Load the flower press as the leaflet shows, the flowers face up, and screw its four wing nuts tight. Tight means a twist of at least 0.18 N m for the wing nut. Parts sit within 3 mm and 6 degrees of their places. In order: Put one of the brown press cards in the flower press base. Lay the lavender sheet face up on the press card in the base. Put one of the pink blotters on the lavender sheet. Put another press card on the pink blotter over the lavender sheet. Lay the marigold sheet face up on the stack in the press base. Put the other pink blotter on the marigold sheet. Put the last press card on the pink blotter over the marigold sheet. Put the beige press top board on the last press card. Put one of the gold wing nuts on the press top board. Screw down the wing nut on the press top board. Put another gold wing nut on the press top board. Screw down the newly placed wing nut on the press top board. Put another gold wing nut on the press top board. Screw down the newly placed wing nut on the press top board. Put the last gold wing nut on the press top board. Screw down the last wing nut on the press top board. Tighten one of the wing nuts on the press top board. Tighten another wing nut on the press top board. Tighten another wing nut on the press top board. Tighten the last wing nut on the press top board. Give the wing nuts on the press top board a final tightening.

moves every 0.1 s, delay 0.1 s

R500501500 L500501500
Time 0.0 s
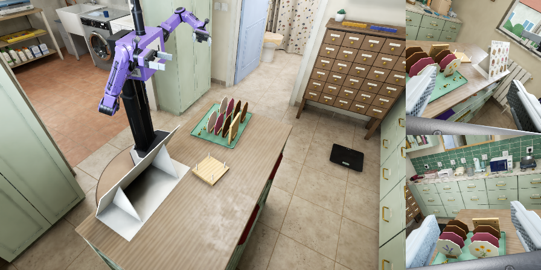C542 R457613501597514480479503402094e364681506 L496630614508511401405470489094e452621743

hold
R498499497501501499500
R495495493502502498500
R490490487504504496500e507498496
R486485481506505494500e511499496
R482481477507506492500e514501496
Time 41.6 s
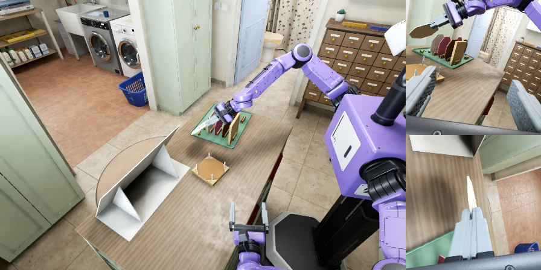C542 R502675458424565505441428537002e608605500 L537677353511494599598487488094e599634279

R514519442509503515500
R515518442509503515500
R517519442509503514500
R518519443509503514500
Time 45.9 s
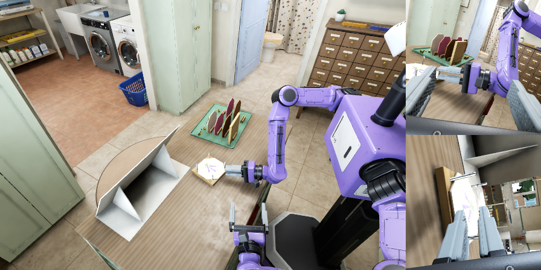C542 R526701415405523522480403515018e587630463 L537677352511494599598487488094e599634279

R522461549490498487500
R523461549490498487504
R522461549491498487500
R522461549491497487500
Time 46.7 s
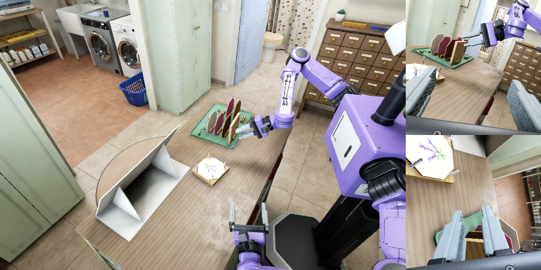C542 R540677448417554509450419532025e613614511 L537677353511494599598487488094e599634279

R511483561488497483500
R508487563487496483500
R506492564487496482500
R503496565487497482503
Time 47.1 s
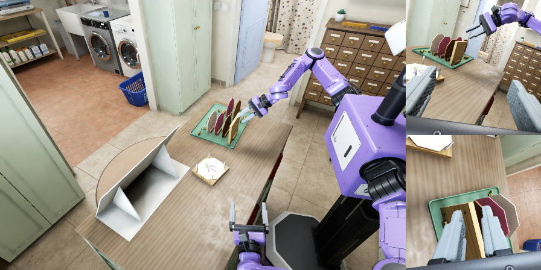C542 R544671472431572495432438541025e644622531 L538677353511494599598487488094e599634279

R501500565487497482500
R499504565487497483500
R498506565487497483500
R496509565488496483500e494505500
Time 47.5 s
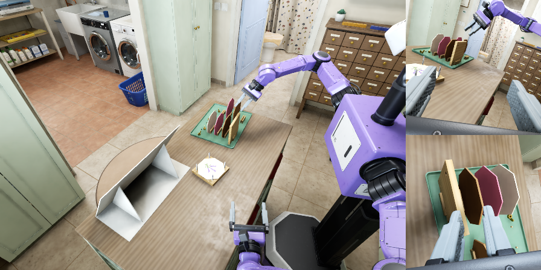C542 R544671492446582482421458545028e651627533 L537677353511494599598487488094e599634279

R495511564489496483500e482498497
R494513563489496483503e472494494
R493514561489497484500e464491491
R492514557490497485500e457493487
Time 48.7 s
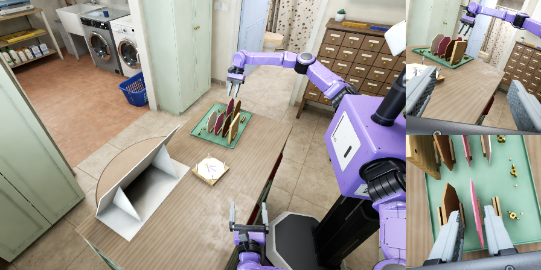C542 R540679531479588457410501544031e630626527 L537677353511494599598487488094e599634279

R498519496501500500488
R497526494
R497524495
R497516496
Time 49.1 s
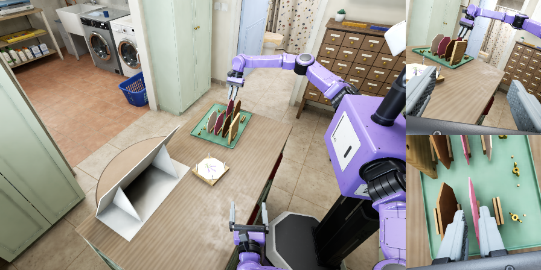C542 R539686530480588458410500544019e630627527 L537677353511494599598487488094e599634279

hold
R500501499501500501500
R501499500501500501481
hold
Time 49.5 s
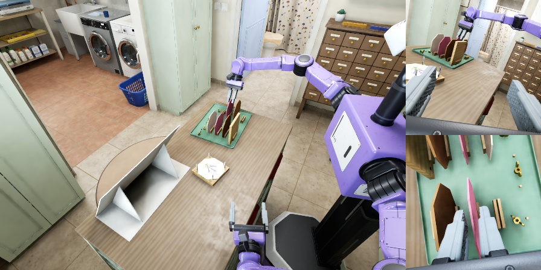C542 R538689529479589458410500544019e629629527 L537677353511494599598487488094e599634279

hold
hold
R500498500
R500488500
R500475499
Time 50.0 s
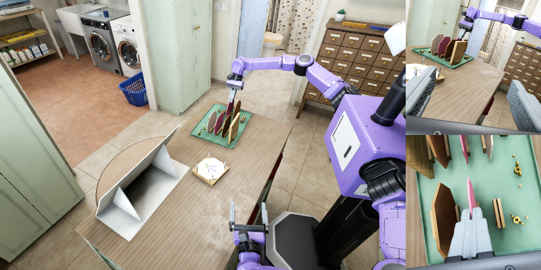C542 R539688529479589459410499544002e630629527 L537677353511494599598487488094e599634279

R499462497
R498455492501500502500
R496452481503501505500
R494453469505501508500
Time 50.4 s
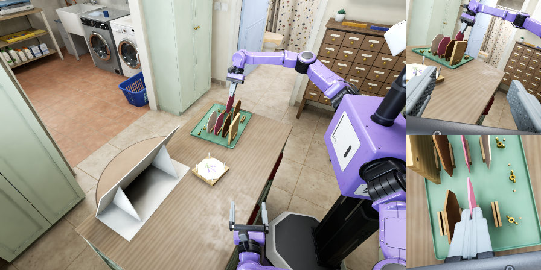C542 R538673527477589460411497545002e632624527 L537677353511494599598487488094e599634279

R491457457507502511500
R490461450508502512500
R489463446508503514500
R488464445508503514500
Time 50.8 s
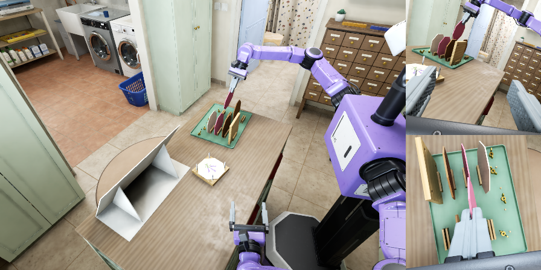C542 R535661513465588468413483546002e637620528 L538677353511494599598487488094e599634279

R488466444509503515500
R488470442509502515500
R488478440510503516500
R487487438510503517500
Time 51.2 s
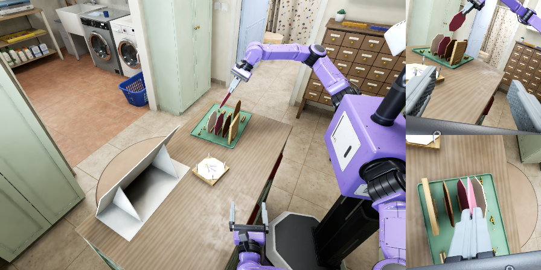C542 R531649493449584479419462546002e639616527 L537677353511494599598487488094e599634279

R486498436511503517500
R487508437510503517500
R487516438510503516500
R488522441510503516500
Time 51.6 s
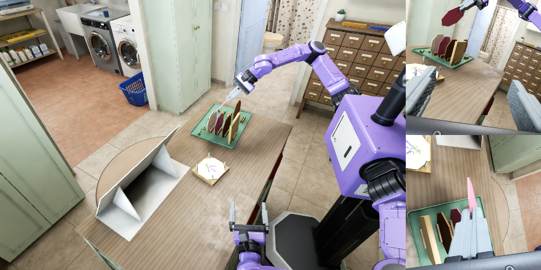C542 R526649471433573492431441542002e634610523 L537677353511494599598487488094e599634279

R489527443510503515500
R489531444509502515500
R489535446509502514500e452496460
R489538448509502514500
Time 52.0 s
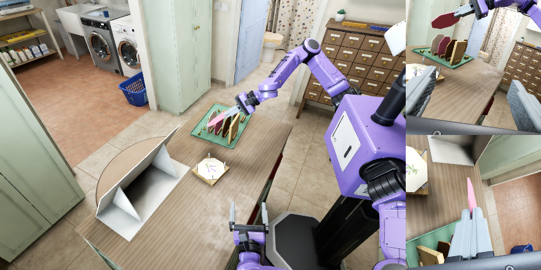C542 R522658451420561502444426536002e622604513 L537677353511494599598487488094e599634279

R490540450509503514500
R491541451508503514500
R491543452508503513500
R491543454508503513500
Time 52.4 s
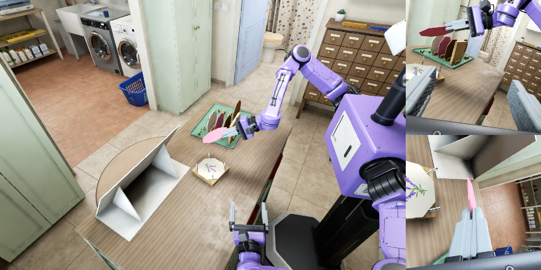C542 R519672433412546510458414530002e605605495 L537677353511494599598487488094e599634279

R492544456508503512500
R492541459508503512500
R494535466506502509500
R496525475505502507500
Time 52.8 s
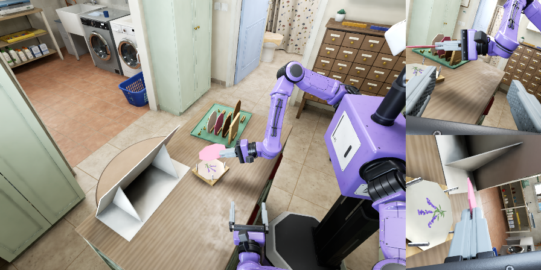C542 R516687418407532516472407522002e592613472 L537677353511494599598487488094e599634279

R498514487502501504500
hold
R500501500
hold
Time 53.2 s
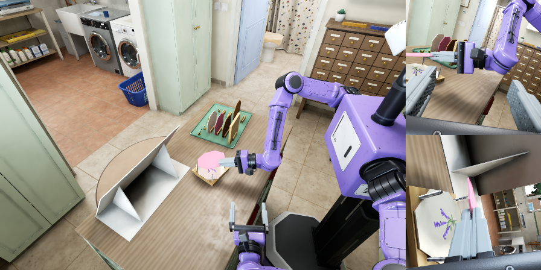C542 R516692413405527517476405520002e590620461 L537677353511494599598487488094e599634279

hold
R499507500502501500500
R499513501502501501500
R499519501503501502500
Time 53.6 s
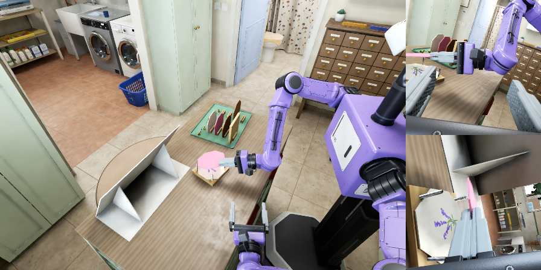C542 R515693413405527519477405519002e589621459 L537677353511494599598487488094e599634279

R500519501
R500519500502500502500
R501519500502500502500
R500518500503500504500e498517490
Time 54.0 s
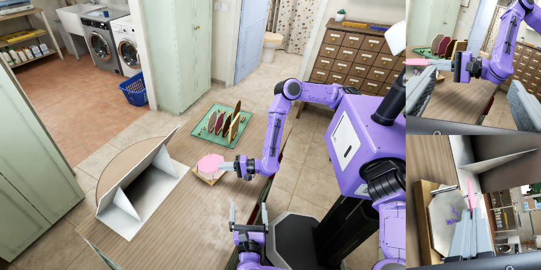C542 R515699413405524519479404517002e588625457 L537677353511494599598487488094e599634279

R501517500504500505500e498519491
R501515500505500506500e498521491
R501512500506500506514e499518490
R501508500504500505511e500512491
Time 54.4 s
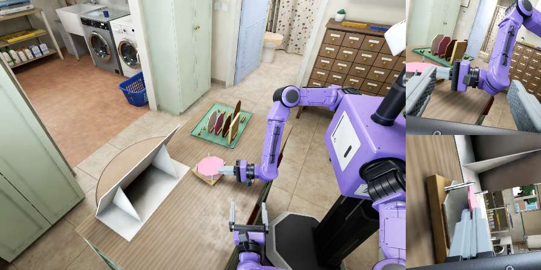C542 R515706413404517521486402511016e588633453 L537677353511494599598487488094e599634279

Re500507496
hold
hold
R500500500
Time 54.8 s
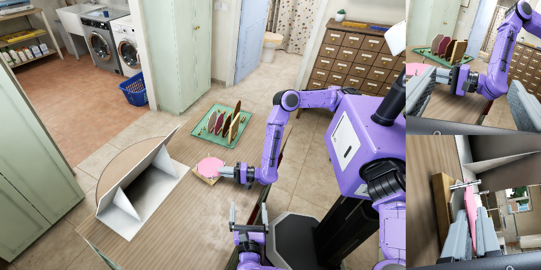C542 R515707413403514521488401510013e588635452 L537677353511494599598487488094e599634279

hold
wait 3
R506500496e500502500
R511500491e499507503
R517499488e499507503
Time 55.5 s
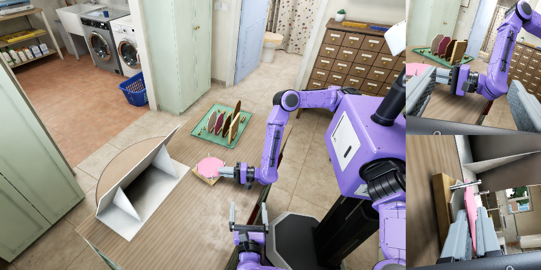C542 R516707412403514521488401510013e588635451 L537677353511494599598487488094e599634279

R519496490500500499503e499503506
R521488503498499496500e499489520
R523479519495498492500
R523468535493498490500
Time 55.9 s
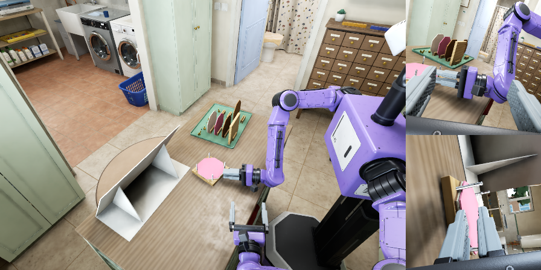C542 R523705410404517520485402511016e587633458 L537677352511494599598487488094e599634279

R525464543491498488505
R526461545491498487500
R527461545491498487500
R527460545491498487500
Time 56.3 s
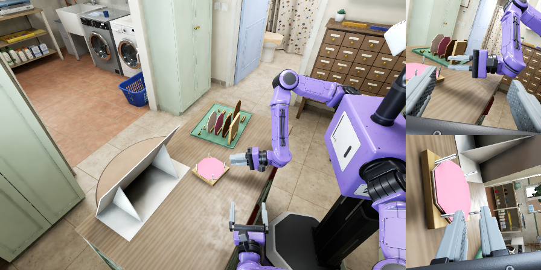C542 R532692424407533515470407520021e593618483 L537677353511494599598487488094e599634279

R526461546491498486504
R525464549490498485500
R524467551490498485500
R522473555489498484500
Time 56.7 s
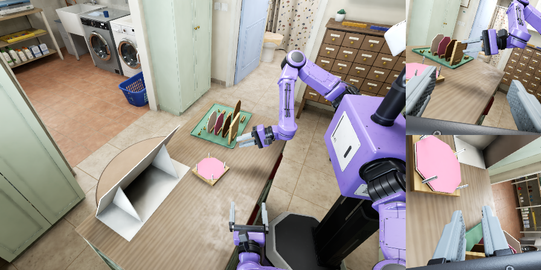C542 R541679440413549508454416528025e613612510 L537677353511494599598487488094e599634279

R519477557489498483500
R516483560488498482500
R514487561488497482504
R511492563487497482500
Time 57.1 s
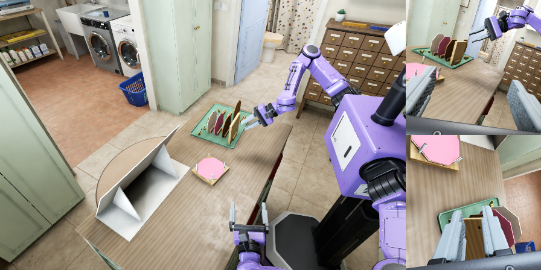C542 R547672457423564500440428536025e634616525 L537677353511494599598487488094e599634279

R509496563487497482500
R506501564487497482500
R505504564488497482500
R503507565488497482500
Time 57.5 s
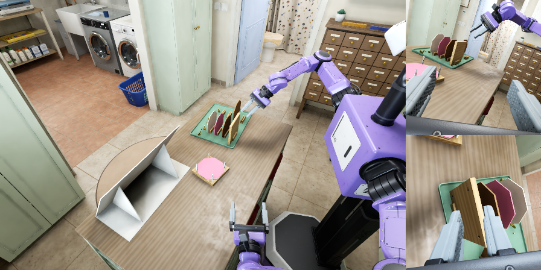C542 R550670482441579485424451543029e656629534 L538677353511494599598487488094e599634279

R502509564488497482503
R500511564488497482500
R499513563489497482500
R498514561489498483500
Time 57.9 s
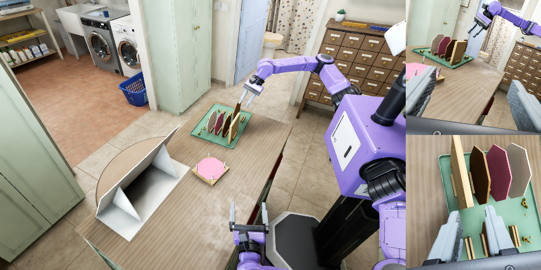C542 R551673502457586472415472545032e657630534 L537677353511494599598487488094e599634279

R497514556490498485500
R497512545492498488500
R498509533495499491500
R499505519
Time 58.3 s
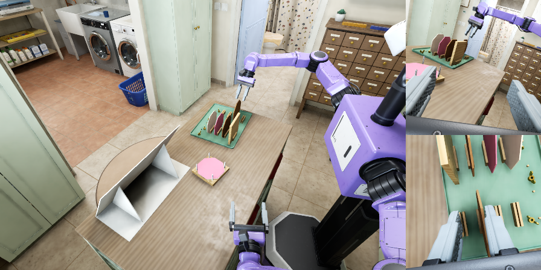C542 R550678521475588460411495545032e647626532 L537677353511494599598487488094e599634279

R500502508499500498500
hold
R500500500
hold
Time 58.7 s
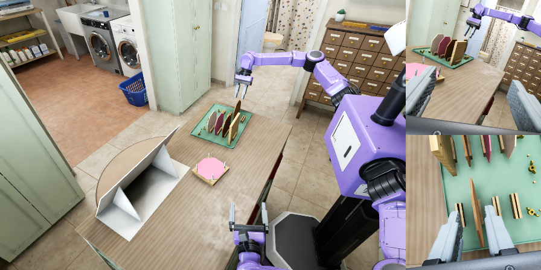C542 R550679526479588458410500544032e643625531 L537677353511494599598487488094e599634279

R499502500501500500494
R498509498
R497518495501500500494
R497524494
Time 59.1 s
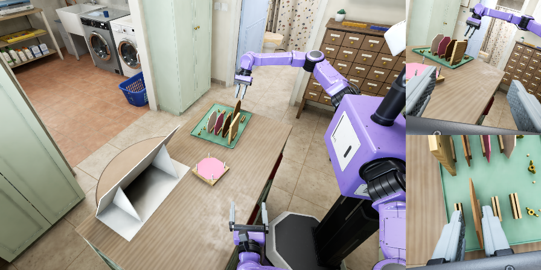C542 R549681526479589458410500544020e642626531 L537677353511494599598487488094e599634279

R497524494
R498517497
hold
hold
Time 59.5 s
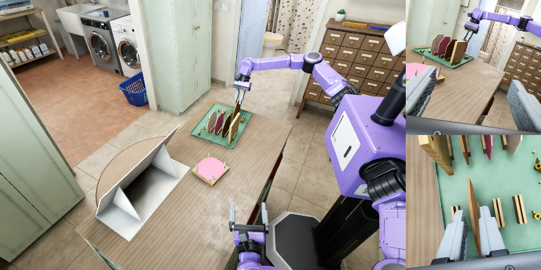C542 R548688524480589459410500544020e641627531 L537677353511494599598487488094e599634279

R500499500500500500481
hold
hold
hold
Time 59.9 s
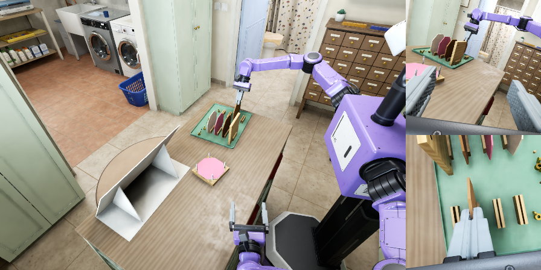C542 R548688524479589458410500544003e641627531 L537677353511494599598487488094e599634279

R500498500
R500488500
R500476499
R499463497500500501500
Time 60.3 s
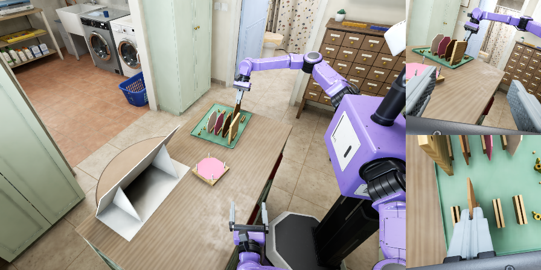C542 R548685524479589458410500544003e641626531 L537677353511494599598487488094e599634279

R498456492501501502500
R495452482503501505500
R492453471505501507500e510494501
R488457460507502511500e510494501
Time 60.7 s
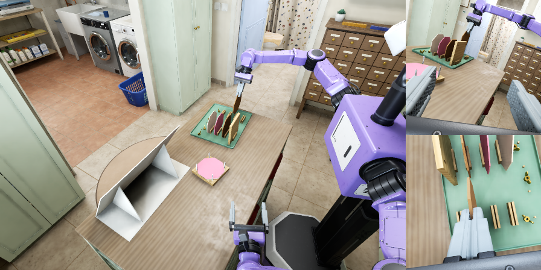C542 R547672521476589461411496545003e643623531 L537677353511494599598487488094e599634279

R485461453508502513500e507494500
R484463448509503514500
R484463447509503514500
R483465446509503515500
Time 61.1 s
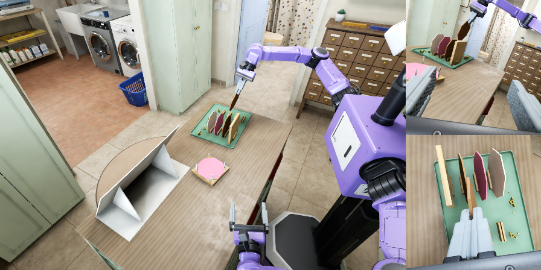C542 R542658504462588471414478546003e646621531 L537677353511494599598487488094e599634279

R483470444509502516500
R482478442510502517500
R482488440510503517500
R481498439511503517500
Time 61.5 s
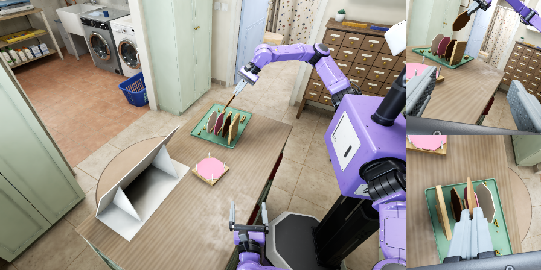C542 R535648482443580484423454545003e642613527 L537677353511494599598487488094e599634279

R481507439510503517500
R482516441510503516500
R483523443510503516500
R483529445510503515500
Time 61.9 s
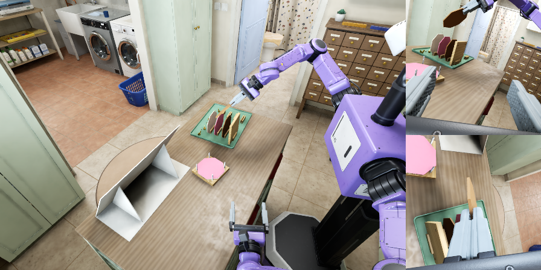C542 R529651461428569496436435540003e631606519 L537677353511494599598487488094e599634279

R484532447510502515500e452490462
R484535448509502515500
R485537450509502515500
R486540452509503514500
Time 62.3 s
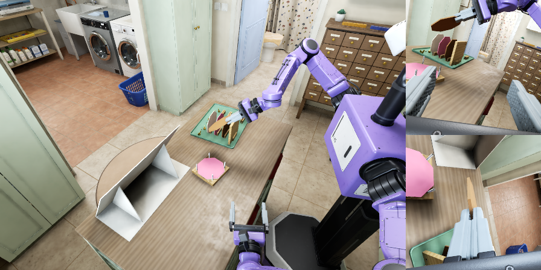C542 R524663443417555505449421534003e614603504 L537677353511494599598487488094e599634279

R487541453509503513500
R487543454508503513500
R487543455508502513500
R488544458508502512500
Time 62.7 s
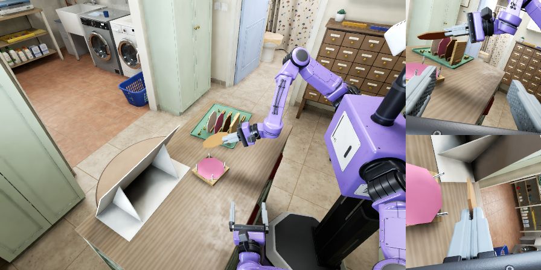C542 R519678426410541513463411527003e598607482 L537677353511494599598487488094e599634279

R489541461508502511500
R492534468506502509500
R494525476504502507500
R497514488502501504500
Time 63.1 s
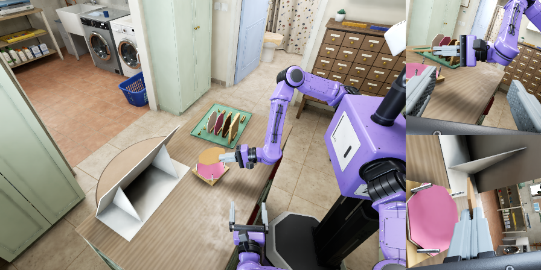C542 R516689415406530517473406521003e591615465 L537677353511494599598487488094e599634279

hold
R500502501501500501500
hold
hold
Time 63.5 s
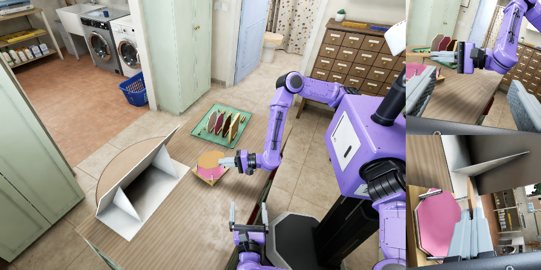C542 R516692413405527518476405519003e590619460 L537677353511494599598487488094e599634279

R499506500501501500500
R499512500501501501500
R499517500502501502500
R500518500
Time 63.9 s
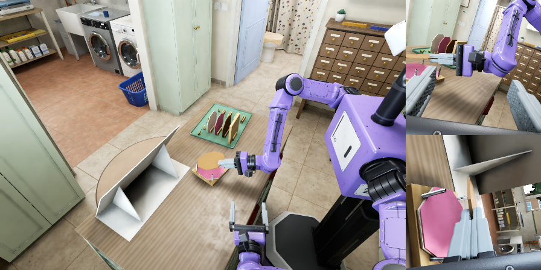C542 R515695413405526519478404518003e589622458 L537677353511494599598487488094e599634279

R500519500502500502500
R501519500502500503500
R501517500504500504500e497519489
R501516500505500505500e498518490
